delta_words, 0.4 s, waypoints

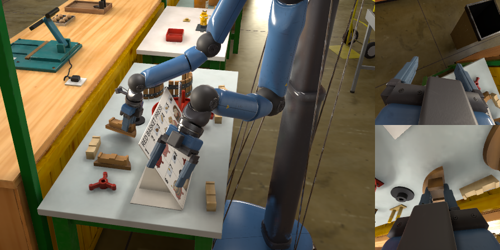R -227 926 1475, -23 97 12, -47 0 -89, 31. L -38 686 860, -44 80 -40, -75 -8 65, 94. Base. Camera 1761, 2 53 85, 100 -3 0

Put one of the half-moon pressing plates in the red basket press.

R right 77 up 123 away 70 tipnear 2 cw 16 tipleft 5 close 31 L right 1 tipaway 0 B500500500
